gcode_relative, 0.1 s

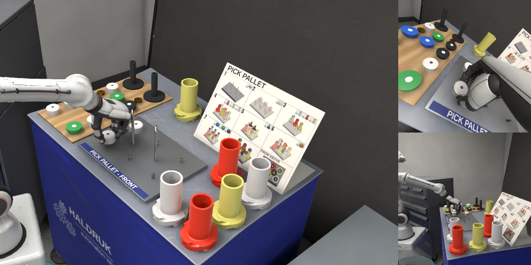R 477 197 51, -3 7 -100, 93 37 0, 40, tips 21 35 177, 35 99 179, 9 92 176, -15 61 79, -31 60 72. Base. Camera 166 -1123 1053, 36 72 -59, 91 -41 6

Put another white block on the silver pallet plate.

G91 G1 X0.6 Y0.7 Z-2.4 A0.0 B0.0 C0.0 S24.9
M100 (index) -1.1 -0.7 0.0
